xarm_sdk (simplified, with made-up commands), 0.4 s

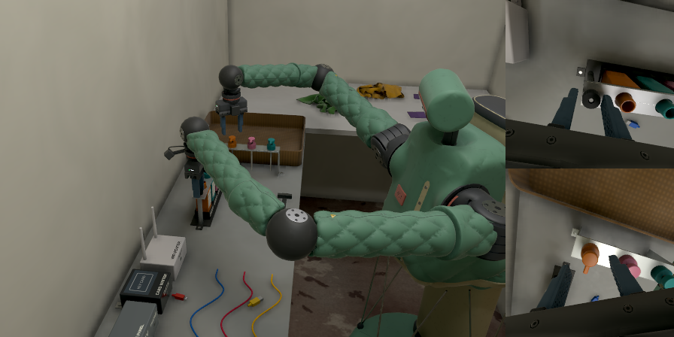R 580 -569 178, 0 0 -100, -99 -16 0, 56. L 760 -244 135, 0 0 -100, -43 -90 0, 35. Camera 916 1032 948, -22 -84 -50, -97 25 0
right.set_servo_cartesian([580.2, -569.3, 178.4, 180.0, -0.1, -80.8])
right.set_gripper_position(431)
left.set_servo_cartesian([760.1, -244.4, 135.2, 179.9, 0.2, -25.4])
left.set_gripper_position(270)

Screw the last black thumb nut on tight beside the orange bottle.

right.set_servo_cartesian([579.6, -569.6, 178.7, 180.0, -0.1, -80.8])
left.set_servo_cartesian([759.2, -245.4, 136.5, 180.2, 0.0, 23.7])
